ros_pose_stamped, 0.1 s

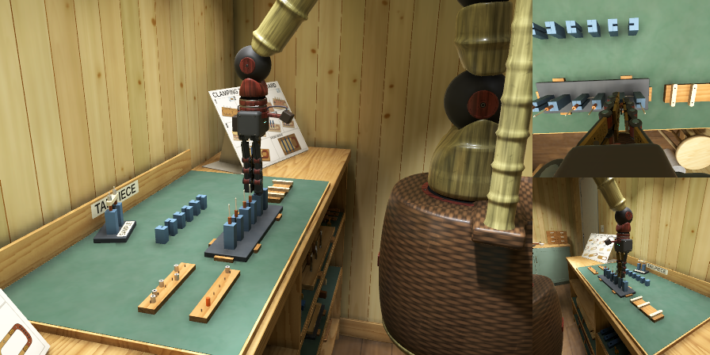R 495 79 103, 0 0 -100, 17 -99 0, 6. Camera 16 1031 444, 41 -87 -29, -90 -43 0
pose: {position: {x: 0.4952, y: 0.0794, z: 0.1032}, orientation: {x: 0.996, y: 0.084, z: -0.002, w: 0.001}}
gripper: {position: 0.0059}

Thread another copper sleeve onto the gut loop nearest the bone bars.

pose: {position: {x: 0.4954, y: 0.0793, z: 0.1028}, orientation: {x: 0.997, y: 0.083, z: 0.002, w: 0.001}}
gripper: {position: 0.0209}
